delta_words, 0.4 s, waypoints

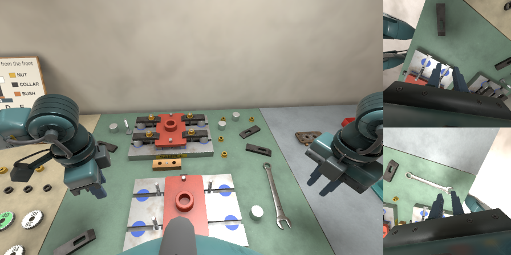R 293 394 220, 0 100 0, 55 0 -84, 20. L -212 399 221, 0 100 0, -37 0 93, 28. Base. Camera 1406, 0 69 72, 100 0 0

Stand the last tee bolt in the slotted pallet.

R right 0 L right 0 tipaway 0 B499505477
